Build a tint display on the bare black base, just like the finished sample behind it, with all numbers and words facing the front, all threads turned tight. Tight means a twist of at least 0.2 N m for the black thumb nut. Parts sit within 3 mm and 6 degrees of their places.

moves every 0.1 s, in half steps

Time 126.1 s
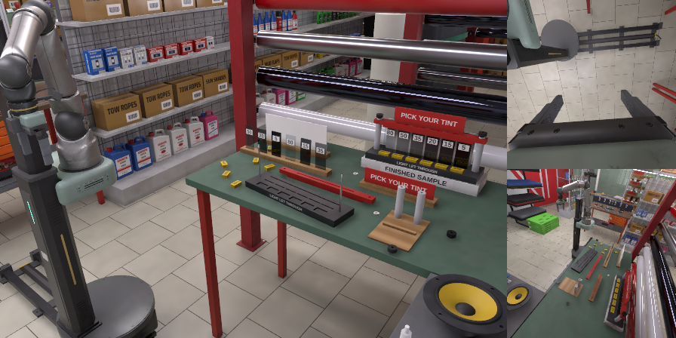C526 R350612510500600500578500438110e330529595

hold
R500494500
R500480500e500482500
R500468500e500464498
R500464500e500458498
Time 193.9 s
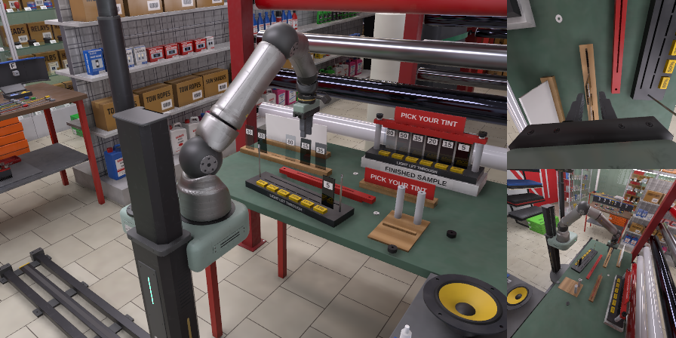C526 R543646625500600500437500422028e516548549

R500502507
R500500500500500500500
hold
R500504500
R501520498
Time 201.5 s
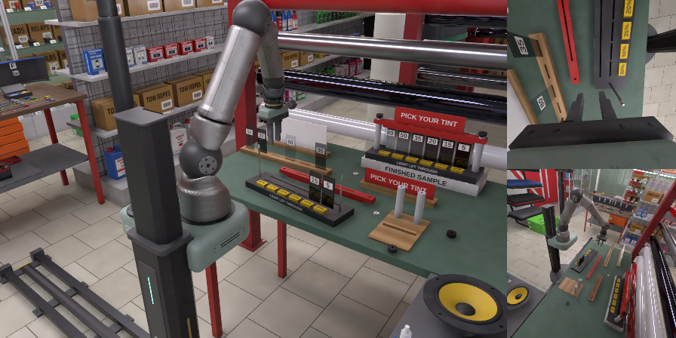C526 R512644606500600499433499426028e497531536

R467504619e532544577
R473504620500496500500e528550582
R478504621502496501500e519554586
R478506621503496499500e509558586
R481506619501496498500e502564587
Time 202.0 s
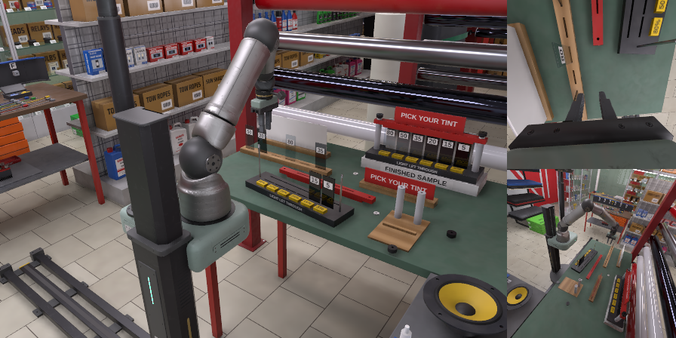C526 R505645639500600500436499423028e503545559

R484504611500496500500e495566582
R487504584e492552561
R491502551e492534538
R497500524
hold
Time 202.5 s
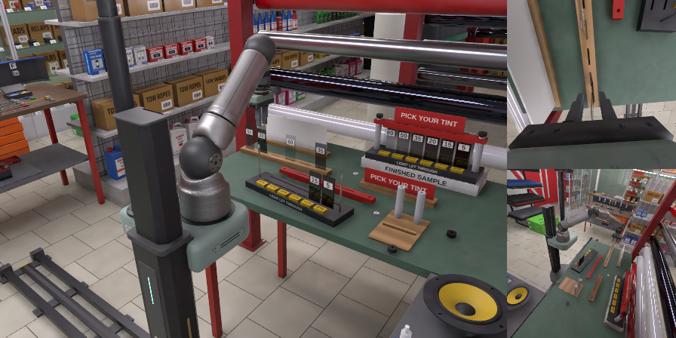C526 R501646659499600499437499422028e501558574

hold
hold
R502522501
R502542501
R502552501
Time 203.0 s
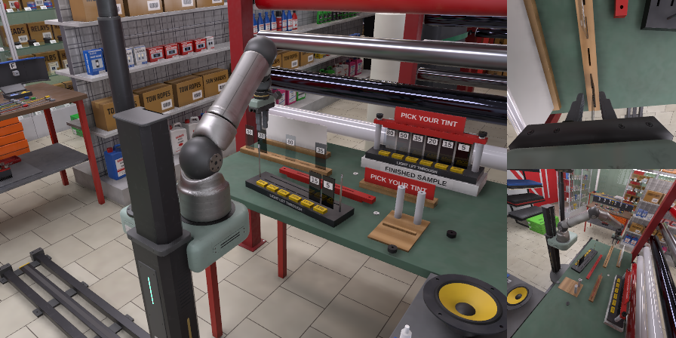C526 R502652659500600499437499422028e502559575

R500548500
R500530500
R500510500
hold
R500500500501500498472
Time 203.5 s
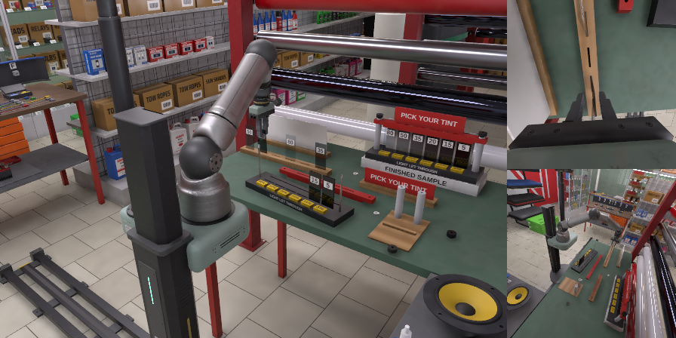C526 R502657659500600500438500422028e502562577

hold
R498500499
hold
hold
hold
R500484500
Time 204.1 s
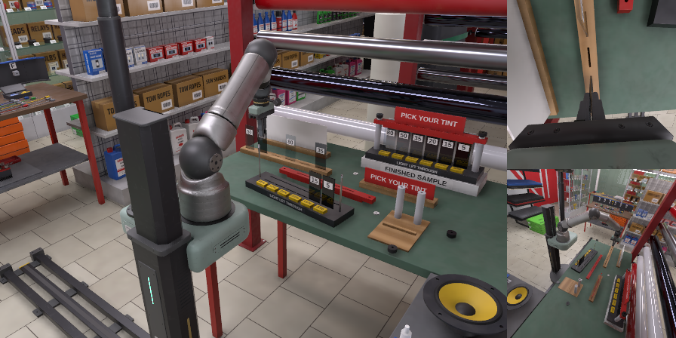C526 R502657659500600500438500422003e502561576

R501462498
R502440494e501476479
R504428486
R513430465499502502500
R520440442
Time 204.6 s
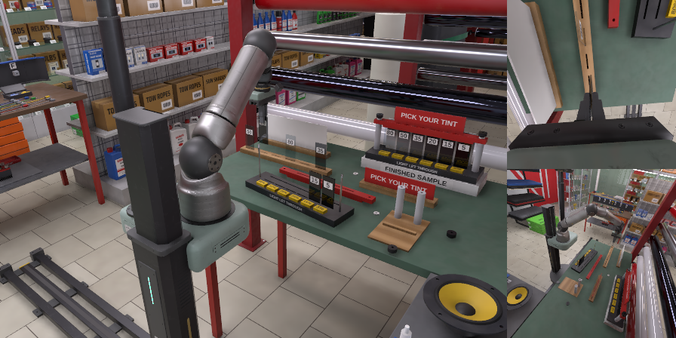C526 R503640653500600500437500422003e502553570

R528458418500502500500
R534478398500504500500
R537496386500506500500e504446412
R539508383
R539512383499504502500
